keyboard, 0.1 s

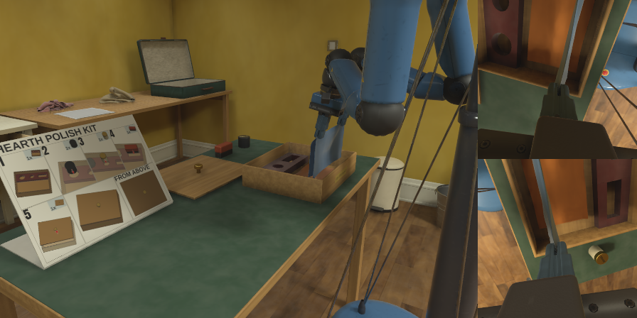R 367 283 1311, -17 98 11, -82 -20 53, 2. L 251 282 1133, -17 98 11, 83 20 -53, 2. Base. Camera 1245, 0 31 95, 100 1 0

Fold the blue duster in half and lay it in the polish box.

R> d4 f12 s2 k1 l3 x2 L> d4 f12 s2 k1 l3 x1
